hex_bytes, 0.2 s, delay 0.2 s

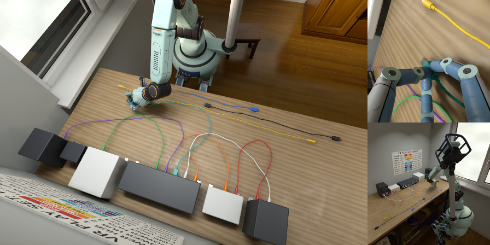R -317 831 507, -71 67 21, 64 74 -20, 6, tips 0 -4 139, 14 3 144, -14 3 144. Base. Camera 1649, -5 91 41, 100 6 0

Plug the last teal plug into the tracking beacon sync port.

8027DA7DD800800800E37800800800800800800800800800800800800
